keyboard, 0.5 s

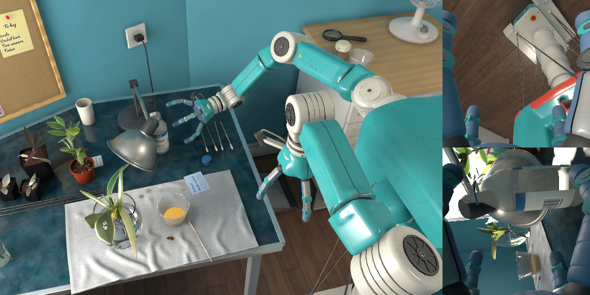R -136 954 1047, -86 13 -50, 44 69 -57, 121, tips 0 -68 123, 67 0 123, 0 67 123, -67 0 123. L 158 692 555, 0 100 0, -23 0 97, 126, tips 0 73 123, 73 0 123, 0 -73 123, -73 0 123. Camera 1052, 1 72 70, 100 -1 0

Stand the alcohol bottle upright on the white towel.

R> a9 f7 s2
